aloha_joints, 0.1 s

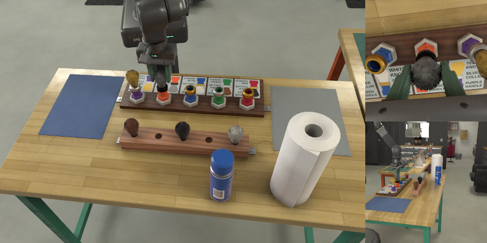R joints -13 38 106 0 36 26, 463 24 889, 0 0 -100, -22 -97 0, 41. Torso joints 481. Camera 1212 88 1566, -64 -1 -77, 6 100 -6
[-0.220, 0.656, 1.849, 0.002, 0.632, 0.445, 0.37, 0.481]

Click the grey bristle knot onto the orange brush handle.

[-0.220, 0.654, 1.848, 0.004, 0.637, 0.443, 0.30, 0.482]
